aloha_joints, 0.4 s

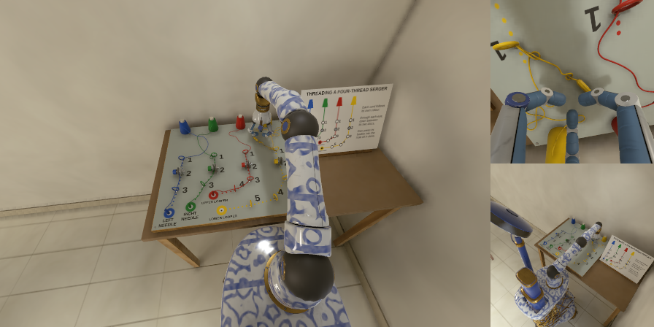R joints 11 59 24 49 -21 75 -38, 685 -11 813, 1 0 -100, 70 71 1, 22, tips 0 -19 133, 16 9 133, -16 9 133. Torso joints 408. Base. Head -6 51. Camera 15 142 1426, 62 -7 -78, -11 -99 0
[0.189, 1.027, 0.420, 0.861, -0.367, 1.306, -0.658, 0.15, 0.000, -0.019, 0.133, 0.016, 0.009, 0.133, -0.016, 0.009, 0.133, 0.408, 0.000, 0.000, 0.000, -0.113, 0.897]

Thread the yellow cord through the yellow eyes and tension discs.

[0.219, 0.935, 0.400, 1.026, -0.307, 1.157, -0.430, 0.15, 0.000, -0.019, 0.133, 0.016, 0.010, 0.133, -0.015, 0.009, 0.132, 0.408, 0.000, 0.000, 0.000, -0.111, 0.897]
